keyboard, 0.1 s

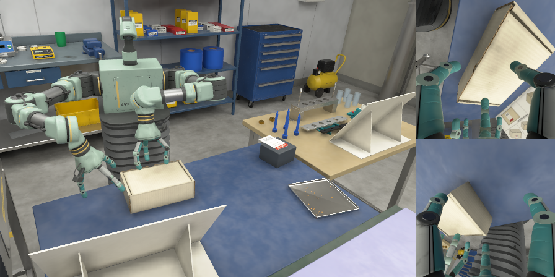R -319 662 892, 35 92 18, -78 18 60, 142, tips 0 -81 147, 71 40 146, -71 41 146. L -187 656 1024, 11 96 -25, 99 -13 -8, 100, tips 0 58 147, 50 -29 147, -49 -30 147. Base. Camera 764, 2 47 88, 100 -4 0

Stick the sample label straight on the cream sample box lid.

R> a1 r2 L> r2
